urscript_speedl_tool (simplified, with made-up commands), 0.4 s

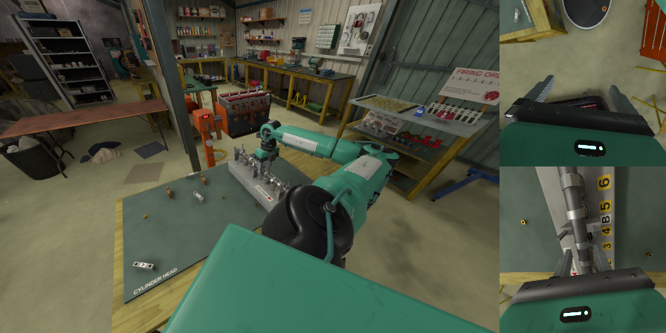R 69 515 624, -9 99 -5, 81 11 58, 42. L -419 91 -222, 1 100 0, 17 -1 -98, 110. Base. Head -66 38. Camera 664, 0 62 78, 100 0 0

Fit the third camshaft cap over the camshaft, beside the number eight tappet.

right: speedl(in_tool([0.032, -0.041, -0.114, -0.01, 0.01, -0.13]), a=5)
right: rq_move(185)
left: speedl(in_tool([0.000, 0.001, 0.000, 0.00, 0.00, 0.00]), a=5)
left: rq_move(0)
set_base([0.000, 0.000, 0.000])
set_head([0.00, 0.00])
